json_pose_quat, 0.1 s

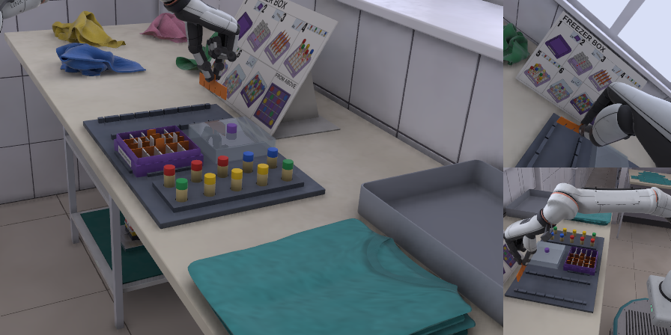R 776 245 984, 9 0 -100, 100 -1 9, 0, tips 21 57 176, 23 74 178, 9 62 94, -14 58 84, -30 58 76. Base. Camera 138 -1096 1460, 44 79 -43, 88 -47 5
{"arm": {"position": [0.776, 0.245, 0.984], "rotation": [0.032, 0.710, 0.703, 0.033], "gripper": 0.000, "thumb": [0.021, 0.057, 0.176], "index": [0.023, 0.074, 0.178], "middle": [0.009, 0.062, 0.094], "ring": [-0.014, 0.058, 0.084], "little": [-0.030, 0.058, 0.076]}, "base": [0.000, 0.000, 0.000]}

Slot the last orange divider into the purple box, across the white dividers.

{"arm": {"position": [0.756, 0.224, 0.994], "rotation": [0.030, 0.659, 0.750, 0.034], "thumb": [0.022, 0.070, 0.172], "index": [0.025, 0.061, 0.174], "middle": [0.009, 0.063, 0.090], "ring": [-0.015, 0.059, 0.081], "little": [-0.030, 0.059, 0.073]}, "base": [0.000, 0.000, 0.001]}
